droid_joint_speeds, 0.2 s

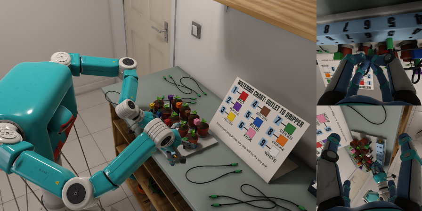R joints 69 38 -27 75 83 -86 -127, 604 -139 248, 25 60 -76, -96 24 -12, 126, tips 0 -73 123, 72 0 123, 0 72 123, -72 0 123. L joints 76 34 -78 107 35 -101 65, 524 134 91, 65 29 -70, -74 44 -51, 1, tips 0 6 120, 5 0 119, 0 -8 121, -10 0 121. Torso joints 420. Base. Camera 604 -938 1003, -6 81 -59, 100 8 0

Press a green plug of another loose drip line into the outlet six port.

[0.00, 0.00, 0.00, 0.00, 0.00, 0.00, 0.00, 0.00, 0.000, 0.000, 0.000, 0.000, 0.000, 0.000, 0.000, 0.000, 0.000, 0.000, 0.000, 0.000, -0.20, 0.12, 0.04, 0.23, -0.27, 0.18, 0.30, 1.00, 0.000, 0.000, 0.000, 0.000, 0.000, 0.000, 0.000, 0.000, 0.000, 0.000, 0.000, 0.000, 0.000, 0.000, 0.000, 0.00]
